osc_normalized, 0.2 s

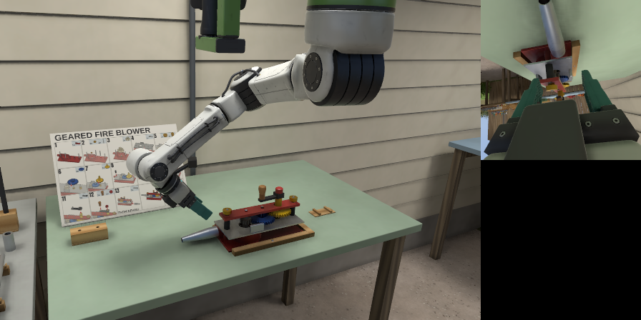R 732 107 111, 1 -71 -71, 100 2 0, 67. Base. Camera -184 451 609, 84 -43 -33, -44 -90 4

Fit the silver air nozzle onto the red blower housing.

[-0.005, 0.008, 0.214, 0.002, -0.006, 0.005, -1.00, 0.000, 0.000, 0.000]
